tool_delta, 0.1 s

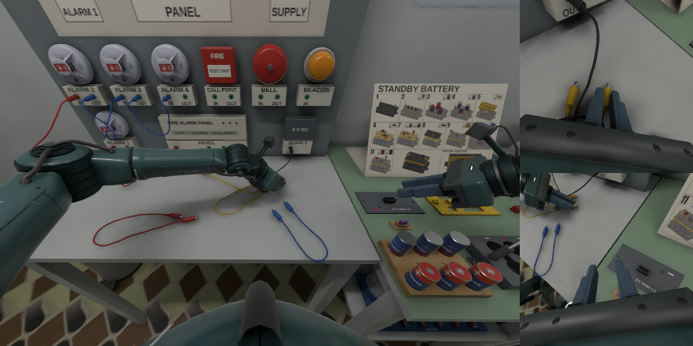R 338 292 293, -50 71 50, 72 1 70, 28. L 65 397 432, 56 71 42, 60 0 -80, 11. Base. Head 0 40. Camera 413, 0 64 77, 100 0 0

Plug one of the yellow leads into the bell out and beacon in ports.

R500500500 L517505500500501500489 B500500500
